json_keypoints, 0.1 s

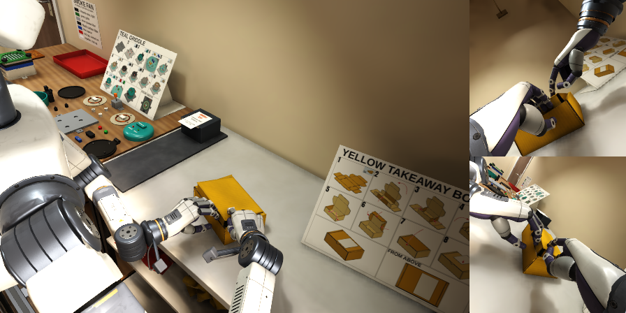R 475 -129 866, 20 39 -90, 42 80 44, 0, tips 33 78 94, 29 110 121, 5 40 64, -10 38 59, -22 38 55. L 443 -53 866, 82 -3 -57, -57 2 -82, 20, tips 15 -29 124, 21 -64 125, 4 -65 125, -13 -65 122, -28 -67 109. Base. Camera 72 -609 1575, 50 64 -59, 81 -58 6
{"right": {"points": [450.9, -175.6, 973.8, 470.7, -137.1, 861.5, 479.1, -121.2, 870.2], "thumb": [33.2, 78.0, 94.1], "index": [28.7, 109.8, 120.8], "middle": [5.0, 39.8, 64.0], "ring": [-9.9, 37.7, 59.0], "little": [-22.0, 37.6, 54.5]}, "left": {"points": [344.3, -48.9, 934.5, 431.2, -52.6, 849.6, 454.0, -53.5, 882.2], "thumb": [15.3, -29.4, 124.1], "index": [21.2, -63.6, 125.0], "middle": [3.9, -64.8, 124.9], "ring": [-12.9, -64.6, 121.6], "little": [-27.7, -67.0, 108.7]}, "base": [0.0, 0.0, 0.000]}

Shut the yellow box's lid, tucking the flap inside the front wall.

{"right": {"points": [450.7, -175.6, 973.2, 470.4, -137.7, 860.6, 478.9, -121.3, 869.4], "thumb": [33.2, 78.1, 94.1], "index": [29.8, 103.8, 122.8], "middle": [4.9, 39.8, 64.0], "ring": [-9.9, 37.8, 58.9], "little": [-21.5, 37.4, 54.9]}, "left": {"points": [336.7, -48.8, 937.6, 423.4, -52.5, 852.2, 446.6, -53.5, 885.5], "thumb": [15.2, -29.5, 124.1], "index": [21.3, -64.4, 125.1], "middle": [3.7, -66.7, 125.4], "ring": [-13.0, -64.5, 121.7], "little": [-27.8, -67.0, 108.7]}, "base": [0.0, -0.1, 0.000]}
